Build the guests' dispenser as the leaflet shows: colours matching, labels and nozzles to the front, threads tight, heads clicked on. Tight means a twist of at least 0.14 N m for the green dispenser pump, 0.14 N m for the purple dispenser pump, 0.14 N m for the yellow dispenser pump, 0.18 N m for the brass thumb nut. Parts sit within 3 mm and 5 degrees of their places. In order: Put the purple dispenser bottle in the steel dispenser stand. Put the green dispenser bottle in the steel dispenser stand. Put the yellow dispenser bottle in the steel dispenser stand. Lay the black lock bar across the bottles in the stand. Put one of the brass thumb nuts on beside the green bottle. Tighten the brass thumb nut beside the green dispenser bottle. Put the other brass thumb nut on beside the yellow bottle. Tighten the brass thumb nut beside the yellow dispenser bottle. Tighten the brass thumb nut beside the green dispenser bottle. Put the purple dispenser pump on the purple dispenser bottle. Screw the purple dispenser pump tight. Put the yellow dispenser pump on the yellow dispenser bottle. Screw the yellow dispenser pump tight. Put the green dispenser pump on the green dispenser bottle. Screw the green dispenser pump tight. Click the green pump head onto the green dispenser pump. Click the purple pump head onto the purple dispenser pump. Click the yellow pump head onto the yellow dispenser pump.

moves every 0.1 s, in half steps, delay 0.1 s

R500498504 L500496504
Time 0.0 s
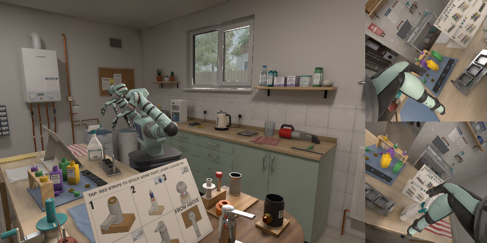C510 R365552645500600500411500454080t513490603i518589604m503590605e350514722 L406564578500600500589500546080t513510603i518411604m503410605e482566570

R502494504 L502494504
R504486504e508486501 L502486504e502490502
R504476504e513474505 L504476504e506478503
R505466506498500502500e513464507 L505466506498500502500e509466505
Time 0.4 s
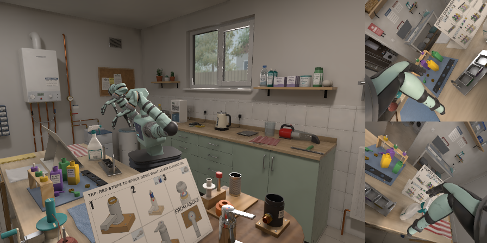C510 R365550645500600500411500454080t513490603i518589604m503590605e351513722 L406562578500600500589500546080t513510603i518411604m503410605e482565570

R505460506e513458507 L505458506e509458505
R503452506e517452506 L503452506e509450505
R500448504e517452506 L500446504e507444505
R498448502e517454506 L500446502e507446507
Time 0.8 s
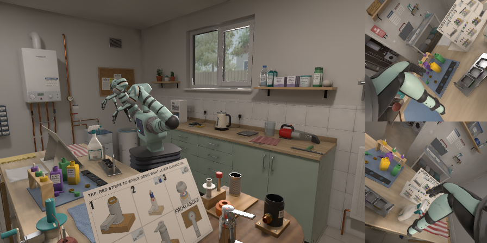C510 R366541646499600500411499454080t513490603i518589604m503590605e354503724 L406553578499600500589501546080t513510603i518411604m503410605e484555571

R498454502e515458505 L500454502e507452505
R500462504e508462503 L500460504e509458505
R500462504e508460501 L500460504e509456505
R500458502e510458503 L502458504e509454505
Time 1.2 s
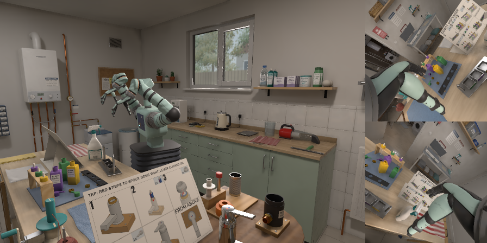C510 R366531646500600500411500454080t513490603i518589604m503590605e358493726 L406543578499600500589501546080t513510603i518411604m503410605e485544573

R502458504e510458501 L502458504e509454505
R502458504e508460501 L500458502e507454505
R498460502e508460501 L500458502e506456503
R498458502e508460501 L500458504e504456504
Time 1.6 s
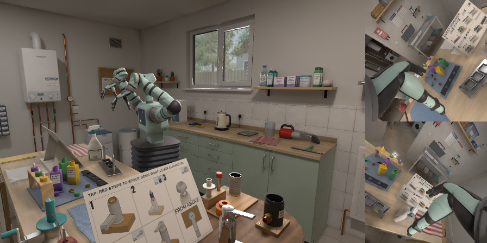C510 R366522645499600500411499454080t513490603i518589604m503590605e360484727 L406534578499600500589501546080t513510603i518411604m503410605e486533574

R500458504e506460501 L500458504e506456503
R500458504e506458501 L500458502e506454503
R500456504e508456501 L500456502500500500500e504452504
R500460504e506458499 L500458504e504456504
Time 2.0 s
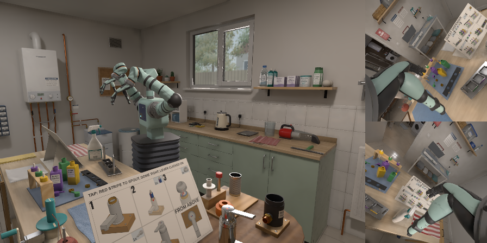C510 R366513645499600500411499454080t513490603i518589604m503590605e361475727 L406525578499600500589501546080t513510603i518411604m503410605e488523575

R500462504e504460500 L500460504e504458504
R500460502e504460500 L500460504e504458502
R498458502e506458499 L500456502e502456502
R498458504e504458500 L500456502e502456502
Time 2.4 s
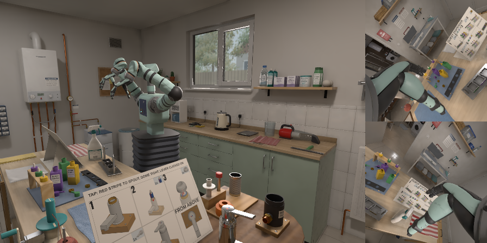C510 R366504645500600500411499454080t513490603i518589604m503590605e362465728 L406517578499600500589501546080t513510603i518411604m503410605e488513575

R500458504e504458500 L500458504500500500500e502458502
R500458504500500498500e504458500 L500458504e502458502
R500460504e504460498 L500460504e502460500
R500462502e502460498 L500462504e502464500
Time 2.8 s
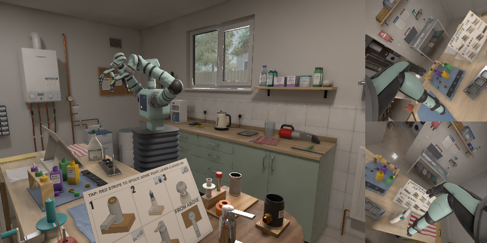C510 R365495645500600500411500454080t513490603i518589604m503590605e363456728 L406508578500600500589500546080t513510603i518411604m503410605e489503576

R500468502e500462496 L500468504e502468498
R500478504e500470498 L500476502e502478498
R500488504e502484498 L500486502e500490498
Le498500498
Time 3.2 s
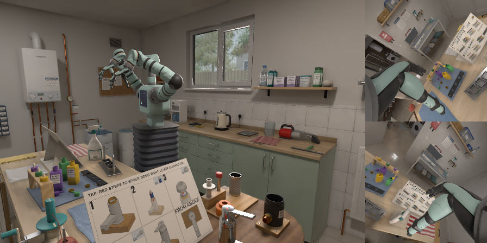C510 R365490645500600500411500454080t513490603i518589604m503590605e363448728 L406502578500600500589500546080t513510603i518411604m503410605e489495576

hold
hold
hold
hold
B500503503
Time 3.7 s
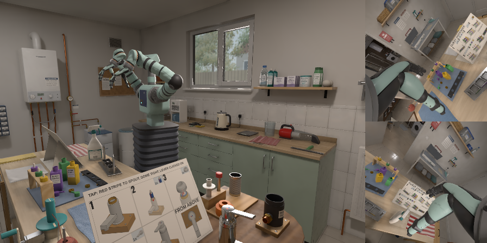C510 R365490645500600500411500454080t513490603i518589604m503590605e363447728 L406502578500600500589500546080t513510603i518411604m503410605e489495575

B499511513
B497523528
B495536542
B494545554
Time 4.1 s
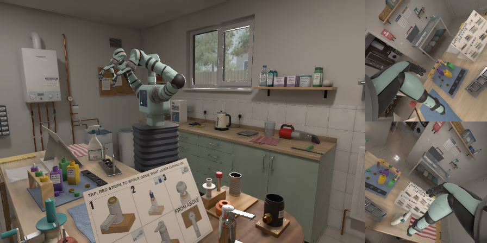C510 R370490638501600499414501449080t513490603i518589604m503590605e367447714 L415501573500600499586500551080t513510603i518411604m503410605e504496572

B493551562
B492555565
B492554563
B493549559
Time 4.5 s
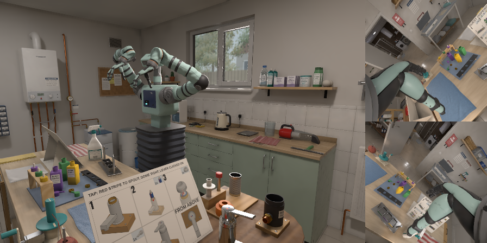C510 R396490608500600500424500435080t513490603i518589604m503590605e376447690 L450502551499600500576500565080t513510603i518411604m503410605e532496569

B494541550
B496532538
B498519523
B500509510
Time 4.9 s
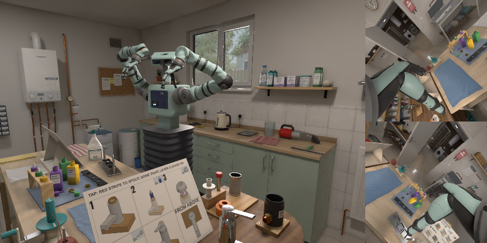C510 R422490589500600500435500424080t513490603i518589604m503590605e387447667 L485502542499600500565501576080t513510603i518411604m503410605e561494571

B503510512
B506520525
B508532541
L522506480502500502500 B510542554
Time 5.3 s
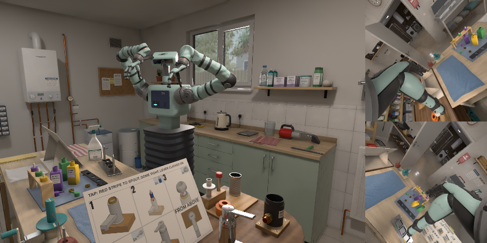C510 R426489585501600499439500421080t513490603i518589604m503590605e392447657 L491501541501600499561501579080t513510603i518411604m503410605e570495571

B512550562
B512553566
B512553566
B511548560
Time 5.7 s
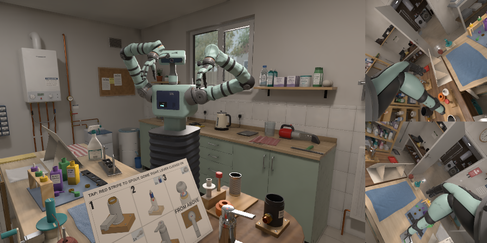C510 R458490558500600501455501411080t513490603i518589604m503590605e409447626 L531503527499600500546500589080t513510603i518411604m503410605e599496575

B510540551
B507530538
B504517523
B503508511
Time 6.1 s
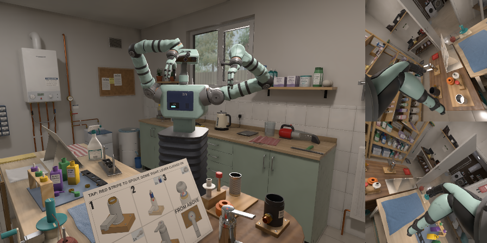C510 R486490545500600500469500405080t513490603i518589604m503590605e424447604 L562502525499600500531500595080t513510603i518411604m503410605e622494582

B507509513
B515517526
B523526542
B530535555
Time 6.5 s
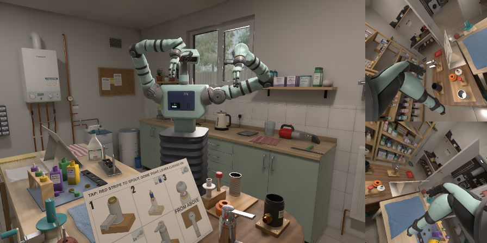C510 R491489542501600499475500403080t513490603i518589604m503590605e431447594 L569500527501600499526501597080t513510603i518411604m503410605e629495584

B534541562
B535543566
B534543565
L491492515 B531538558
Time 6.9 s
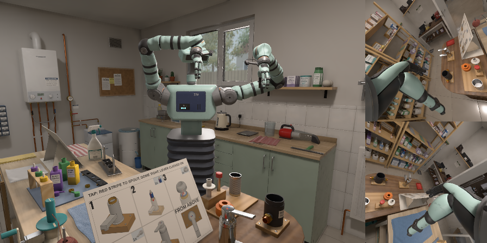C510 R524490520500600501493501400080t513490603i518589604m503590605e453447563 L603502519500600500507500600080t513510603i518411604m503410605e648496591

B525531549
B518522536
B510512519
hold
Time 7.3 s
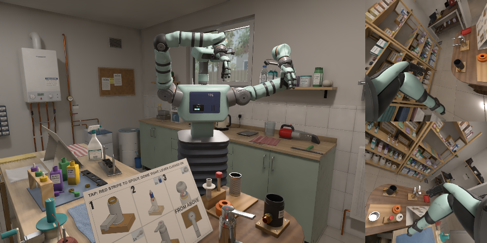C510 R552490511500600500508500400080t513490603i518589604m503590605e471447542 L629502522499600500492500600080t513510603i518411604m503410605e662495599

hold
hold
hold
hold
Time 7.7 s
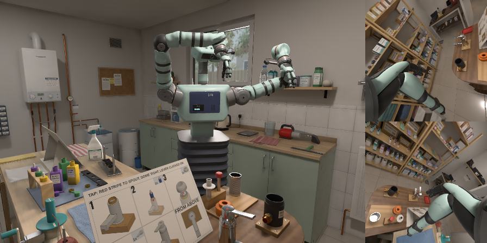C510 R551489511501600500509500400080t513490603i518589604m503590605e474447541 L628501523500600500491500600080t513510603i518411604m503410605e663495599

hold
hold
hold
hold
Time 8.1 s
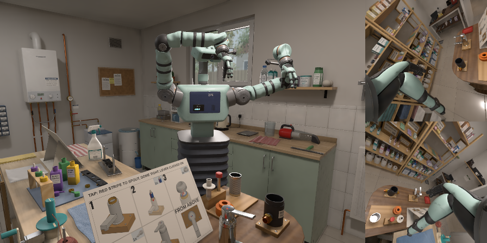C510 R553490511500600500509500400080t513490603i518589604m503590605e475447541 L630502523500600500491500600080t513510603i518411604m503410605e663495599

hold
R494498503
R500502500502500498500
R504506498506498495500
